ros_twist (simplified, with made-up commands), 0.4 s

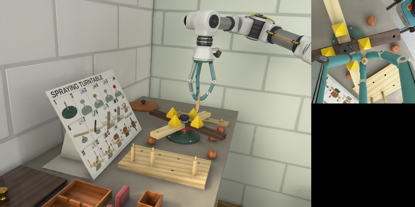R 514 -116 996, 0 1 -100, -42 91 1, 9, tips 0 -9 200, 11 6 199, -10 6 199. Base. Camera 324 855 1270, 34 -89 -30, -93 -37 5

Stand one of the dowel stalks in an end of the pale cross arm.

twist: {linear: {x: -0.004, y: -0.231, z: 0.044}, angular: {x: 0.00, y: 0.00, z: 0.00}}
gripper: {position: 0.000}
thumb: {thumb_x: 0.000, thumb_y: 0.000, thumb_z: 0.000}
index: {index_x: 0.000, index_y: 0.000, index_z: 0.000}
middle: {middle_x: 0.000, middle_y: 0.000, middle_z: 0.000}
cmd_vel: {linear: {x: 0.000, y: 0.000}, angular: {z: 0.000}}
